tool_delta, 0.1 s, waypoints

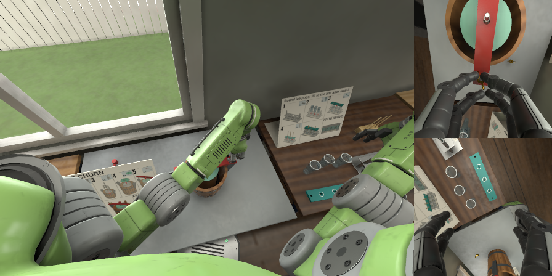R 557 522 264, 0 100 0, -24 0 -97, 118, tips 18 -67 147, 18 67 147, -18 67 147, -18 -66 147. L 103 622 315, 0 100 0, -29 0 96, 1, tips 19 2 144, 18 -15 148, -18 -3 145, -18 13 147. Base. Head 9 57. Camera 879, 0 84 54, 100 0 0

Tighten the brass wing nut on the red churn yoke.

R500501500500500501501t501499500i500500500m500500500r500500500 L503529483500500487508t500507501i500497499m500493501r500504500 B500500500 E497500
